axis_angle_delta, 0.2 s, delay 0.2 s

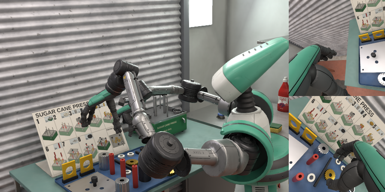R 539 -52 199, 0 0 -100, 92 -39 0, 53, tips 15 13 125, 24 81 126, 6 81 125, -10 40 66, -21 39 59. L 504 208 331, 0 0 -100, -100 0 0, 96, tips 15 12 123, 21 -106 124, 4 -106 125, -13 -107 122, -28 -104 102. Base. Camera -26 1240 739, 33 -91 -26, -94 -33 -4

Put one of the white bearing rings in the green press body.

right position: -0.2 0.7 -7.0; rotation: -0.01 0.03 -1.00 0.5; gripper: 4.7; thumb: 0.0 0.1 0.0; index: 0.0 -0.2 0.0; middle: 0.0 -0.4 0.0; ring: -0.1 0.0 0.1; little: 0.0 0.0 0.0
left position: 0.0 -0.1 0.0
base: 0.0 0.0 0.0
